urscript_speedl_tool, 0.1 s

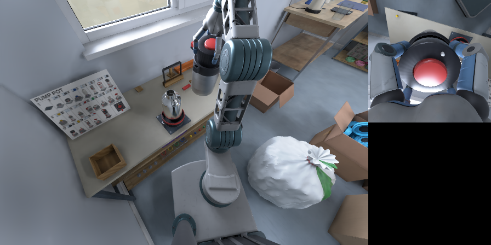R 125 322 609, -2 98 19, -99 1 -13, 123, tips 0 -71 158, 71 0 158, 0 72 158, -72 0 158. Base. Camera 788, 0 84 54, 100 0 0

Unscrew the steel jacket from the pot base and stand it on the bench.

speedl(in_tool([-0.082, -0.009, 0.169, -0.01, 0.32, 0.11]), a=5)
rq_move(82)
set_thumb([0.000, 0.000, 0.000])
set_index([0.000, 0.000, 0.000])
set_middle([0.000, 0.000, 0.000])
set_ring([0.000, 0.000, 0.000])
set_base([0.000, 0.000, 0.00])
